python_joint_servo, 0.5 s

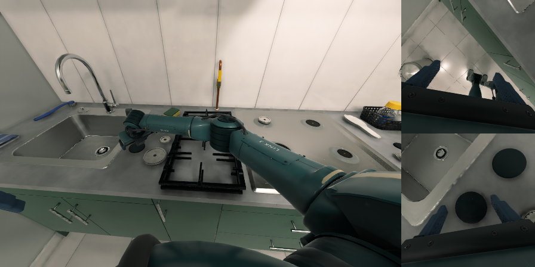R joints 79 -3 -86 52 -121 56 36, 651 91 38, 52 26 -81, 43 -90 -1, 90. L joints 86 83 -64 132 -87 100 57, 344 331 174, 21 4 -98, 14 -99 -1, 110. Torso joints 411. Base. Head -21 38. Camera 110 -30 452, 74 -28 -62, -35 -94 0
right.servo_j([1.375, -0.045, -1.498, 0.912, -2.120, 0.979, 0.628])
right.gripper.move(0.090)
left.servo_j([1.494, 1.446, -1.125, 2.311, -1.516, 1.746, 0.998])
left.gripper.move(0.110)
torso.move(0.411)
base.move(0.000, 0.000, 0.000)
head.move(-0.361, 0.664)

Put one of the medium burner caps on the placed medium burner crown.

right.servo_j([1.337, -0.056, -1.513, 0.877, -2.138, 0.936, 0.623])
